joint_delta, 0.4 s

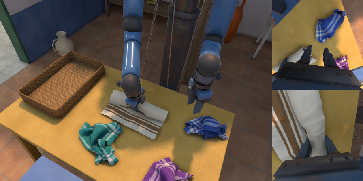R joints -27 21 61 9 -100 -63, 427 2 32, -34 -1 -94, -94 0 34, 47. L joints 7 -2 115 0 -113 -52, 409 255 152, 0 0 -100, 71 71 0, 41. Torso joints 763. Base. Camera 1006 291 810, -61 -32 -72, -48 88 2

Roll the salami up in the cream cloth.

R500501499500500500511 B500500500
